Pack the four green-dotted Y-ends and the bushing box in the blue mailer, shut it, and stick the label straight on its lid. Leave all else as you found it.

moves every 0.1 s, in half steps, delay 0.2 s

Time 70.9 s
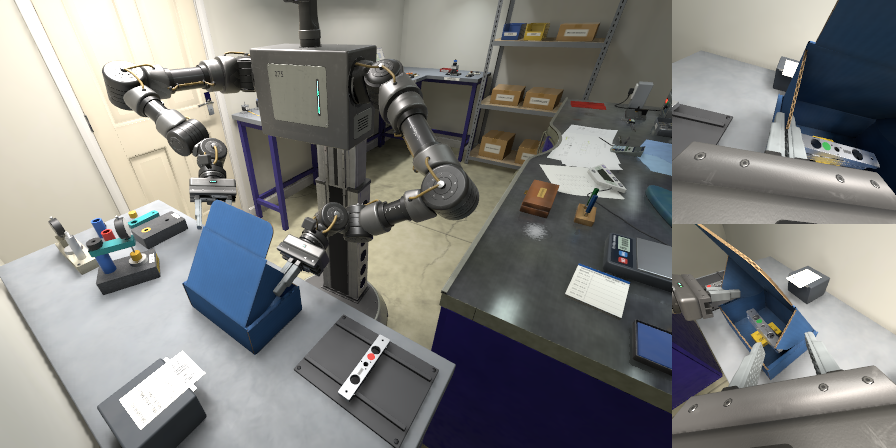C534 R425608409519552416409477465057e356539483 L466624369446533423418498557002e562583399

R467438442530472501500
R475438443531472503500e540432482
R491446445531472503500e555446465
R529458443530472501500e579464443
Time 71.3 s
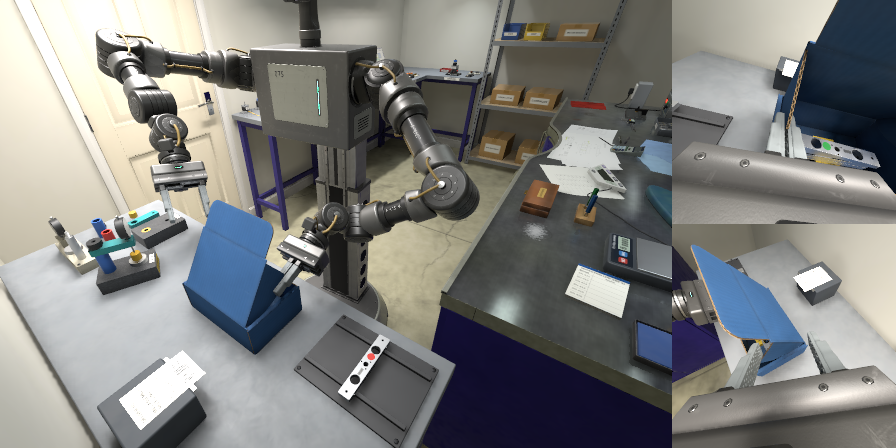C534 R417594397533569436419486443064e357520486 L466624369446533423418498557002e562583399

R566476448526476501500
R586492456520482501500
R584502469513486501500
R564514494508492499500
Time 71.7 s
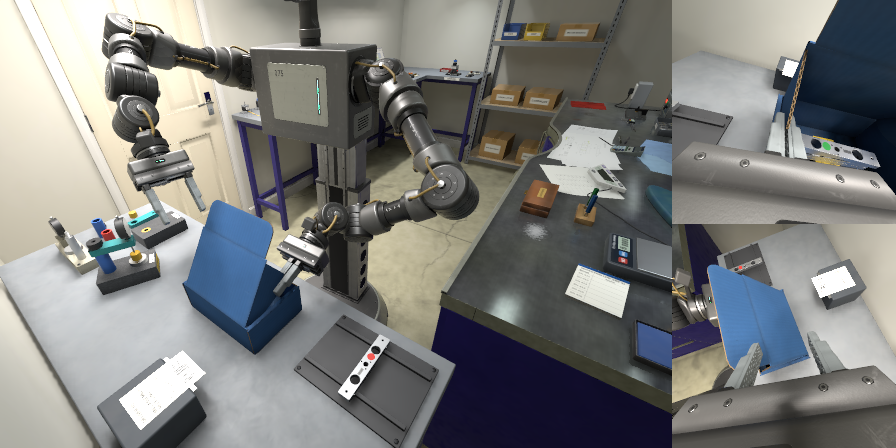C534 R425586386542580457431498428064e372512476 L466624369446533423418498557002e562582399

R542520514
R525526525
R518530523500500500500
R514536520
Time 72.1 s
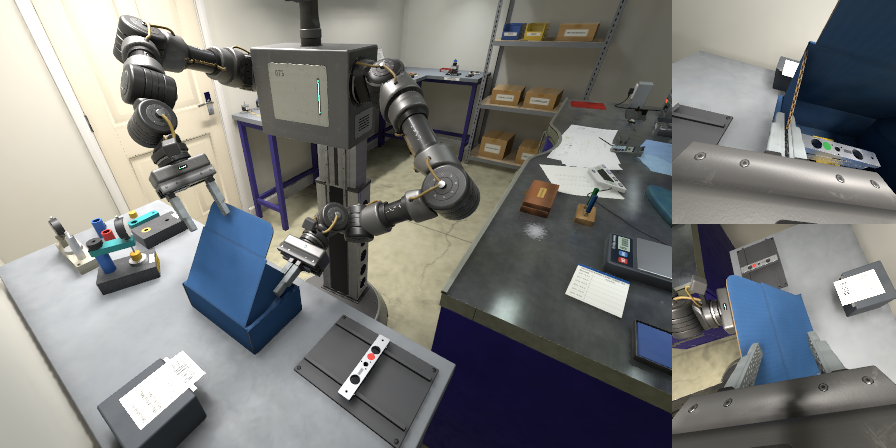C534 R437589386544582464434502424064e383514469 L466624369445533423418498557002e562582399

R511542517
R506548510
R501550504
R493548494
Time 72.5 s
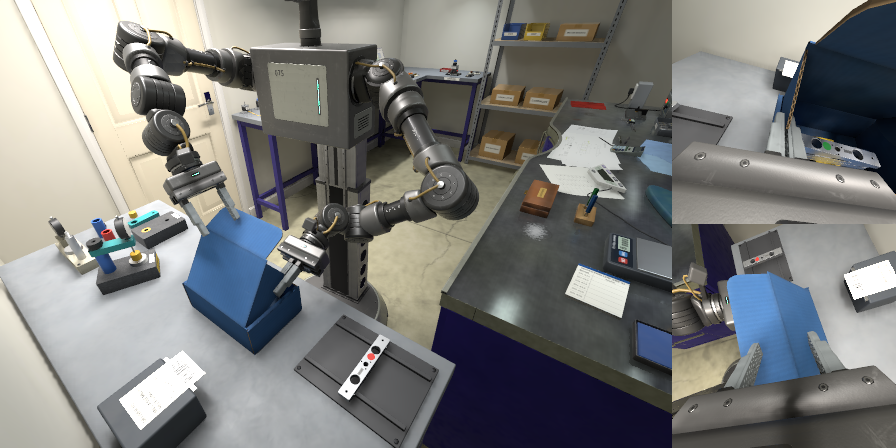C534 R439594389545582464435503424064e381516469 L466624369445532423418498557002e561583400

R489548487
R486544482
R486540482
R490526487
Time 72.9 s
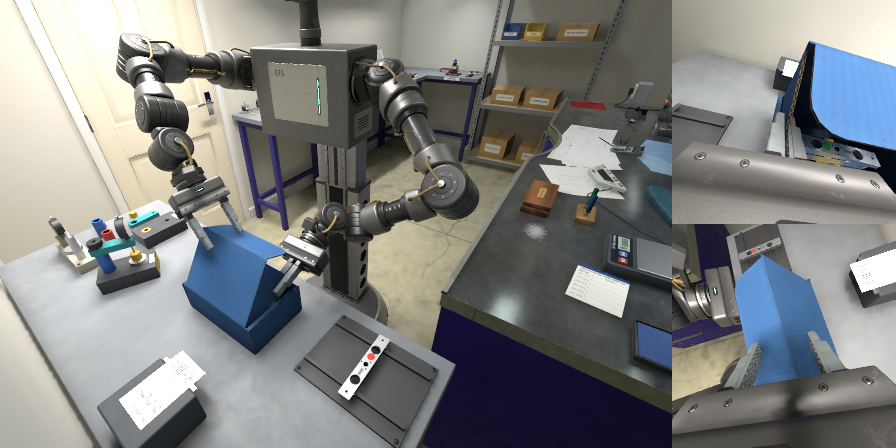C534 R439604389545582465435503424065e381522467 L466624369446533423418499557002e561582399

hold
hold
R499504498499500503480 L500500500500500500518
hold
